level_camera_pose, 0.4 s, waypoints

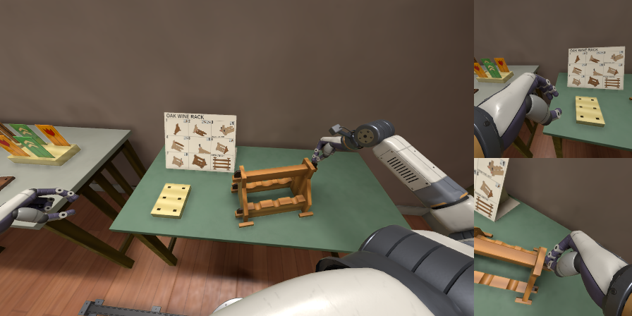R 330 458 470, -27 96 -9, -2 9 100, 0, tips 15 41 123, 23 49 125, 6 53 125, -10 41 61, -21 40 55. L -479 412 234, 44 79 43, 38 27 -89, 26, tips 15 -26 124, 23 -67 126, 6 -68 125, -10 -40 66, -21 -39 60. Base. Head -23 44. Camera 1495, 0 69 72, 100 0 0
R582614367473596491498509600000t500500500i500500500m500500500r500500500l500500500 L380603309544579543538527411026t500500500i500500500m500500500r500500500l500500500 B500500500 E500500

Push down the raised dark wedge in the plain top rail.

R583619367473596489498511599000t500504499i500498499m500497499l501500500 L381603309544579542538526411027l500501501 E501500
